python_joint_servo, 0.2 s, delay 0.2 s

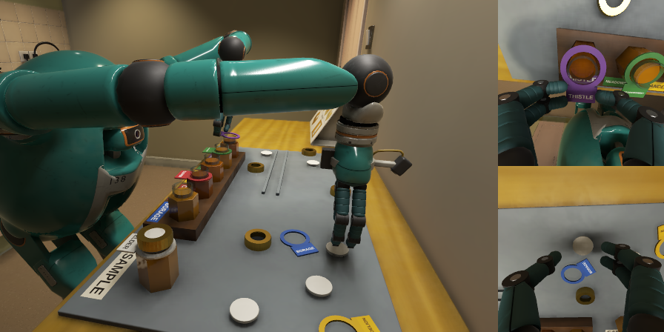R joints 122 35 -82 31 -81 94 -75, 694 -166 61, 0 0 -100, 13 -99 0, 57, tips 0 -37 146, 12 36 146, -12 36 146. L joints 134 81 -87 132 -59 86 -4, 338 177 100, -16 0 -99, 15 -99 -2, 35, tips 0 27 130, 12 -25 131, -12 -25 131. Torso joints 376. Base. Camera 664 -628 330, -26 90 -36, 96 29 2
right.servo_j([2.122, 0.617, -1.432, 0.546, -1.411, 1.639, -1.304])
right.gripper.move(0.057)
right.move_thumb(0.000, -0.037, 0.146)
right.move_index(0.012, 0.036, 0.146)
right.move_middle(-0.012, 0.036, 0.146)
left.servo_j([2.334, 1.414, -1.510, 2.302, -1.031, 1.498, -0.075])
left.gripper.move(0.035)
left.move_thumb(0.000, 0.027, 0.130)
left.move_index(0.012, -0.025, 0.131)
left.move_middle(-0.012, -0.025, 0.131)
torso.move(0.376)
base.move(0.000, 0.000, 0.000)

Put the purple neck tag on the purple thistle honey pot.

right.servo_j([2.122, 0.618, -1.432, 0.548, -1.411, 1.639, -1.303])
right.gripper.move(0.056)
right.move_index(0.012, 0.037, 0.147)
right.move_middle(-0.012, 0.037, 0.146)
left.servo_j([2.332, 1.414, -1.512, 2.344, -1.072, 1.480, -0.036])
left.gripper.move(0.020)
left.move_thumb(0.000, 0.021, 0.127)
left.move_index(0.012, -0.019, 0.129)
left.move_middle(-0.012, -0.019, 0.129)
